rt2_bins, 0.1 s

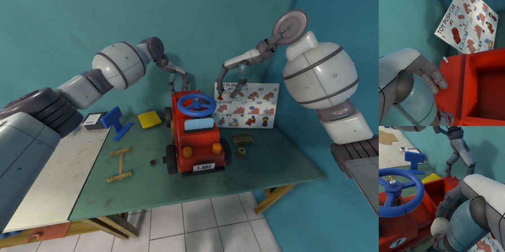R 676 -243 1173, -16 19 -97, 78 63 0, 30, tips 21 32 153, 33 82 155, 9 82 154. L 920 -55 1081, 0 0 -100, -51 86 0, 48, tips 21 -24 153, 34 -92 155, 9 -92 155. Base. Head -9 41. Camera 214 -13 1415, 74 -11 -66, -15 -99 0

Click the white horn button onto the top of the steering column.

0 122 142 138 126 126 134 224 128 126 129 128 128 128 128 128 128 128 128 128 128 128 128 152 128 128 128 128 128 128 128 128 128 128 128 128 128 128
